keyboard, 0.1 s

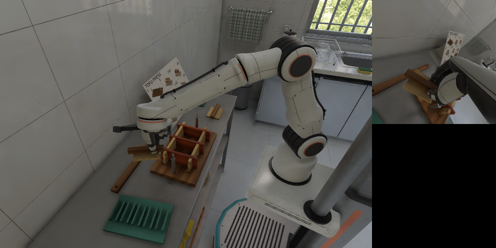R -134 625 627, -1 100 0, -10 0 100, 16, tips 21 49 176, 33 86 178, 8 87 177, -15 61 80, -31 59 72. Base. Camera 799, 0 63 78, 100 0 0

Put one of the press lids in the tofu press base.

> d20 r10 w9 e4 x15
